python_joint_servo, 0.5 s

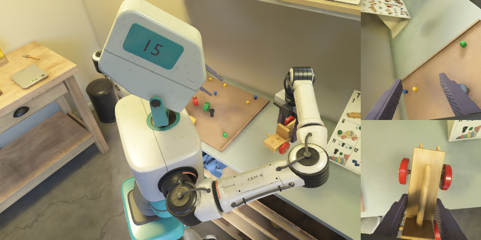R joints 106 15 -92 77 -75 96 48, 498 -49 203, 0 0 -100, 26 -97 0, 52. L joints 81 116 -81 130 -60 43 -84, 386 347 186, 60 -48 -64, -78 -22 -58, 74. Torso joints 316. Base. Camera -5 -581 987, 15 69 -70, 94 -32 -12
right.servo_j([1.859, 0.269, -1.605, 1.351, -1.313, 1.671, 0.830])
right.gripper.move(0.052)
left.servo_j([1.407, 2.019, -1.418, 2.277, -1.048, 0.747, -1.472])
left.gripper.move(0.074)
torso.move(0.316)
base.move(0.000, 0.000, 0.000)

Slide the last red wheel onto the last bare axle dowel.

right.servo_j([1.862, 0.268, -1.604, 1.349, -1.311, 1.675, 0.830])
right.gripper.move(0.042)
left.servo_j([1.285, 2.141, -1.282, 2.058, -1.074, 1.088, -1.390])
torso.move(0.314)
